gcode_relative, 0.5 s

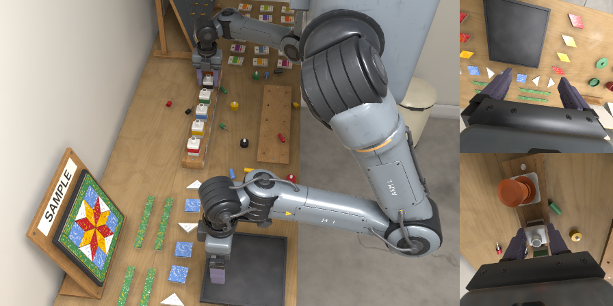R 363 -472 66, 0 -1 -100, -100 0 0, 45. L 220 290 209, 0 0 -100, 0 100 0, 94. Base. Camera 146 804 1119, 7 -67 -74, -99 -11 0

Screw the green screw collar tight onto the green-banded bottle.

T1 G91 G1 X-31.4 Y-23.4 Z47.2 A0.0 B-0.2 C-23.1 S44.7
